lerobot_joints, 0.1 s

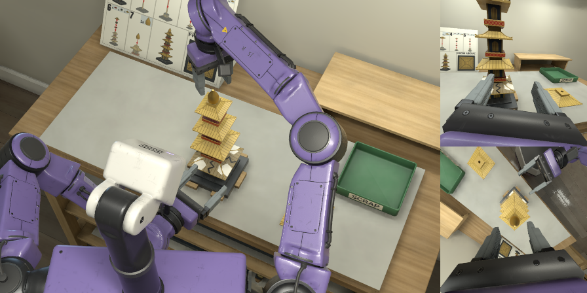R joints 121 14 73 60 79 120 151, 578 -78 377, 0 0 -100, -53 85 0, 56. L joints 92 15 46 119 -57 92 94, 461 -65 146, 82 -57 -5, -57 -81 -12, 80. Torso joints 770. Camera -339 -170 1448, 57 5 -82, 6 -100 -2
{"right_j1.pos": 121.2, "right_j2.pos": 13.8, "right_j3.pos": 72.6, "right_j4.pos": 60.1, "right_j5.pos": 79.4, "right_j6.pos": 120.3, "right_j7.pos": 150.7, "right_grip.pos": 60, "left_j1.pos": 91.6, "left_j2.pos": 15.4, "left_j3.pos": 46.0, "left_j4.pos": 118.7, "left_j5.pos": -56.8, "left_j6.pos": 92.1, "left_j7.pos": 94.4, "left_grip.pos": 85, "t1.pos": 769.8}

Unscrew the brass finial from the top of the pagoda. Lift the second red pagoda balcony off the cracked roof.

{"right_j1.pos": 121.2, "right_j2.pos": 13.8, "right_j3.pos": 72.6, "right_j4.pos": 60.2, "right_j5.pos": 79.4, "right_j6.pos": 120.4, "right_j7.pos": 150.8, "right_grip.pos": 60, "left_j1.pos": 83.5, "left_j2.pos": 14.6, "left_j3.pos": 45.7, "left_j4.pos": 113.5, "left_j5.pos": -65.0, "left_j6.pos": 106.0, "left_j7.pos": 93.2, "left_grip.pos": 85, "t1.pos": 769.9}
